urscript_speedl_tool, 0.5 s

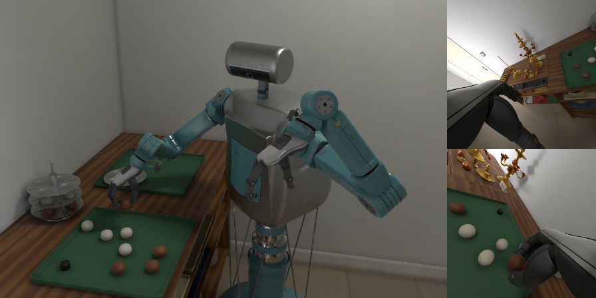R -332 726 1254, 0 100 0, -93 1 -38, 34, tips 15 23 124, 21 72 125, 4 72 125. L 118 439 826, 0 100 0, 87 0 49, 96, tips 15 12 123, 21 -106 124, 4 -106 125. Base. Camera 841, 1 38 92, 100 -2 0

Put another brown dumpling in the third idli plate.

speedl(in_tool([-0.205, 0.107, -0.055, -0.01, 0.00, 0.09]), a=5) # right
rq_move(207) # right
set_thumb([-0.001, 0.005, 0.000]) # right
set_index([-0.001, -0.005, 0.000]) # right
set_middle([0.000, -0.005, -0.001]) # right
speedl(in_tool([0.000, 0.000, 0.000, 0.00, 0.00, 0.00]), a=5) # left
rq_move(0) # left
set_thumb([0.000, 0.000, 0.000]) # left
set_index([0.000, 0.000, 0.000]) # left
set_middle([0.000, 0.000, 0.000]) # left
set_base([0.000, 0.000, 0.000])
